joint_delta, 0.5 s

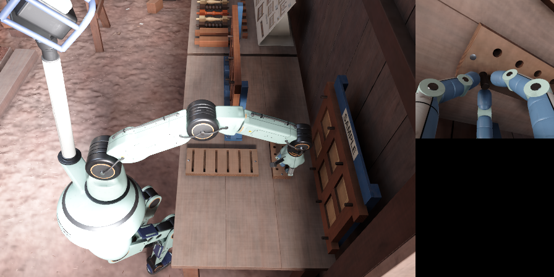R joints 37 49 54 17 67 -93, 534 -364 48, 11 12 -99, 64 75 16, 16, tips 0 -15 147, 15 8 147, -13 8 147. Torso joints 164. Base. Camera -199 -757 1289, 37 46 -81, 77 -63 0

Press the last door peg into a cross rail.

R500500499500500500484t500510498i490494497m510494497
